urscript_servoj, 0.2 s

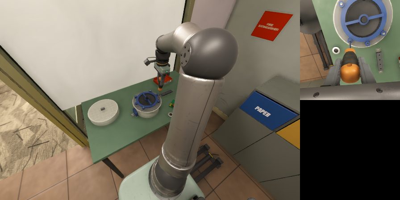R joints 56 15 32 100 -9 68 -103, 449 -228 298, 0 0 -100, 99 -14 0, 31. Torso joints 512. Base. Camera 1 110 723, 59 -34 -73, -50 -86 0
servoj([0.9767, 0.2589, 0.5605, 1.7370, -0.1507, 1.1891, -1.8045])
rq_move(183)
set_torso([0.512])
set_base([0.000, 0.000, 0.0000])

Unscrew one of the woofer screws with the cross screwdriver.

servoj([1.0730, 0.2821, 0.6810, 1.7394, -0.1896, 1.1868, -2.2920])
rq_move(206)
